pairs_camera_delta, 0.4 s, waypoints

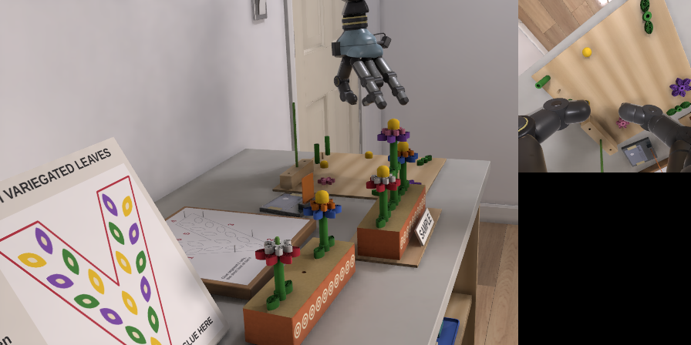R 242 -166 1466, 10 97 23, 45 16 -88, 32, tips 0 -29 158, 30 125 157, 0 27 160, -30 124 157. Camera 442, -7 -95 -29

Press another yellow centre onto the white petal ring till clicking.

position x=+32 y=+64 z=+67 rotation rx=+0.3 ry=+1.3 rz=+0.1 thumb thumb_x=+0 thumb_y=+0 thumb_z=+0 index index_x=+0 index_y=+0 index_z=+0 middle middle_x=+0 middle_y=+0 middle_z=+0 ring ring_x=+0 ring_y=+0 ring_z=+0
